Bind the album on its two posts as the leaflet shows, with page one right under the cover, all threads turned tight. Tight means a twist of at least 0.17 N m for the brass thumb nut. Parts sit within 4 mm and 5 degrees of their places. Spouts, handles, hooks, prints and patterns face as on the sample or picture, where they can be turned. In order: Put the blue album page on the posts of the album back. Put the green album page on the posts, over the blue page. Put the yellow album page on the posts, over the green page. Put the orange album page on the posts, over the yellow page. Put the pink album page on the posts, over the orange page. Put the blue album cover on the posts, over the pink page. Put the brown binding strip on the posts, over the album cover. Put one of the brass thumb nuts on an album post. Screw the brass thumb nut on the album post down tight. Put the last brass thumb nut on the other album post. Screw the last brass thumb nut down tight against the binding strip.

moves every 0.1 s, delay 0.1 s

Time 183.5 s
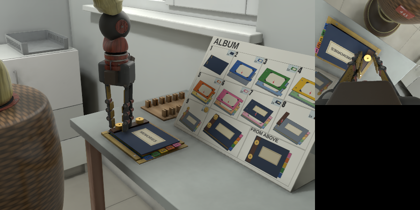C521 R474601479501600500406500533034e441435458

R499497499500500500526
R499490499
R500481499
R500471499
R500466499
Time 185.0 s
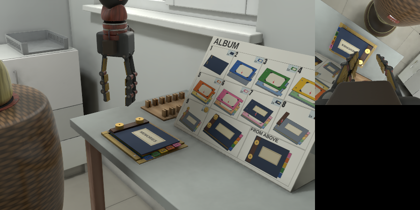C521 R474581480500600500406500533060e427424448

hold
hold
hold
hold
hold
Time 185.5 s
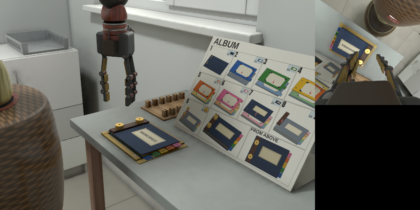C521 R474581480500600500406500533060e427424448

done
